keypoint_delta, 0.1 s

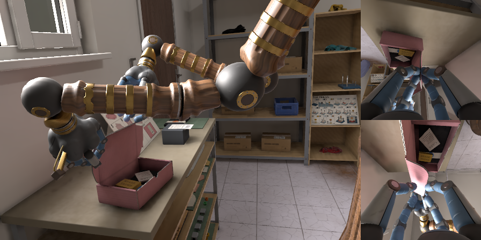R -185 201 895, -30 76 -57, 47 -41 -79, 36, tips 0 -28 179, 27 1 178, 0 28 179, -28 0 179. L -278 287 740, 2 75 66, -78 42 -46, 4, tips 0 10 178, 11 -2 179, -1 -13 178, -12 0 178. Base. Camera 454, -2 25 97, 100 8 0

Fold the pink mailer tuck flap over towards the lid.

R500500500501498496497502503t500500500i506497502m500500500r500500500 L498499500506498502499502497t497484490i478508485m495514491r514497492 B500500500
